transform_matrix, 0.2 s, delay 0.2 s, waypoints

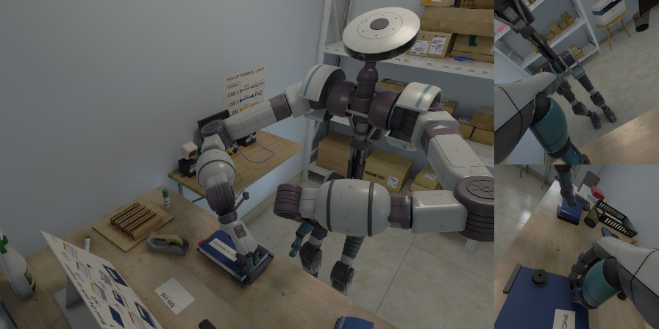R 646 -49 80, -1 -1 -100, 24 97 -2, 13, tips 17 43 153, 35 75 154, 8 78 154. L 476 84 160, -1 0 -100, 100 3 -1, 119, tips 21 38 137, 30 -152 137, 6 -153 139. Base. Camera 1176 430 916, -63 -57 -52, -67 74 1
right matrix: -0.970 0.244 -0.010 0.646 0.244 0.970 -0.014 -0.049 0.006 -0.016 -1.000 0.080; gripper: 0.013; thumb: 0.017 0.043 0.153; index: 0.035 0.075 0.154; middle: 0.008 0.078 0.154
left matrix: -0.032 0.999 -0.008 0.476 0.999 0.032 -0.004 0.084 -0.004 -0.008 -1.000 0.160; gripper: 0.119; thumb: 0.021 0.038 0.137; index: 0.030 -0.152 0.137; middle: 0.006 -0.153 0.139
base: 0.000 0.000 0.000

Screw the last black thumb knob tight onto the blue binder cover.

right matrix: -0.693 0.720 -0.006 0.648 0.720 0.693 -0.004 -0.048 0.001 -0.007 -1.000 0.080; gripper: 0.000; thumb: 0.029 0.067 0.144; index: 0.032 0.065 0.151; middle: 0.008 0.064 0.149
left matrix: -0.032 0.999 -0.013 0.477 0.999 0.032 -0.002 0.086 -0.002 -0.013 -1.000 0.159; thumb: 0.022 0.037 0.136; index: 0.030 -0.153 0.138; middle: 0.005 -0.154 0.139
base: 0.000 0.000 -0.001
